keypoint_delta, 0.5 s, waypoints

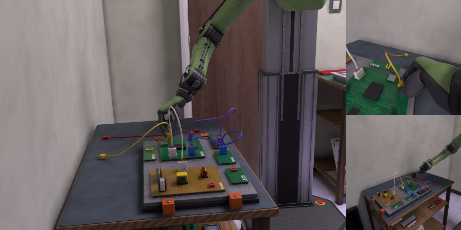R -33 425 1280, 1 91 -41, -100 0 -4, 5, tips 16 33 124, 17 61 125, 7 45 63, -10 43 56. Base. Camera 1271, -1 27 96, 100 5 0

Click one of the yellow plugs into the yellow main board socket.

R494503503498497494507497494t503519494i501480493m500500500r500500500
